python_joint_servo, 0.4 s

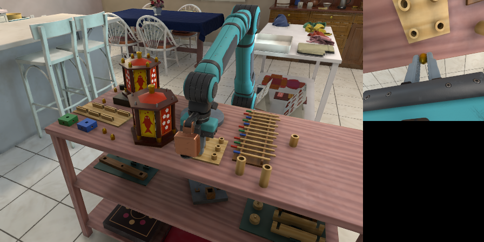R joints 2 24 82 0 74 -1, 885 -31 829, 0 0 -100, 2 100 0, 16. Camera 1522 172 1336, -79 -33 -51, -38 93 0
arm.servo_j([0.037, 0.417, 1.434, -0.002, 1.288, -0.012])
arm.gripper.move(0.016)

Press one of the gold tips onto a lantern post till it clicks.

arm.servo_j([0.115, 0.367, 1.332, -0.001, 1.440, -0.131])
arm.gripper.move(0.000)
